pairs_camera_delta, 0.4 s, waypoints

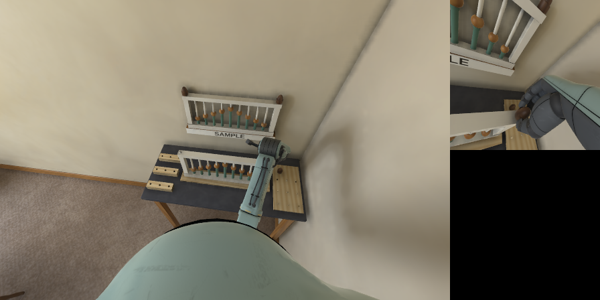R 229 50 900, -1 60 80, 69 -58 44, 23, tips 18 35 149, 31 77 150, 8 77 149, -14 51 68. Base. Head -9 53. Camera 1803, 0 -61 -79

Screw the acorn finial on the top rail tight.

position x=+0 y=-2 z=+2 rotation rx=-0.5 ry=+21.1 rz=+27.3 grip=-15 thumb thumb_x=+4 thumb_y=+16 thumb_z=-4 index index_x=-1 index_y=-8 index_z=-2 middle middle_x=+0 middle_y=-5 middle_z=-2 ring ring_x=+0 ring_y=-1 ring_z=+0 | base forward=+0 left=+0 turn_left=+0.0 | head pan=+0.1 tilt=+0.0
